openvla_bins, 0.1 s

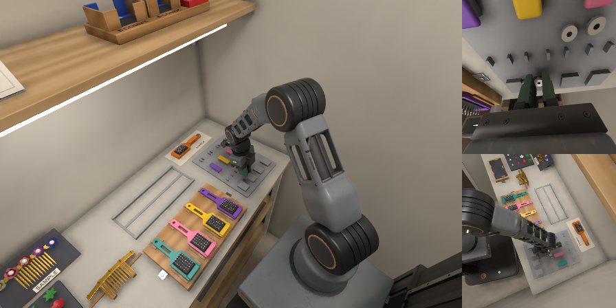R 57 67 923, 17 77 62, 57 -59 57, 14. Base. Camera 759, 1 -68 -73

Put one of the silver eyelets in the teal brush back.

126 121 117 128 128 128 0 128 128 128
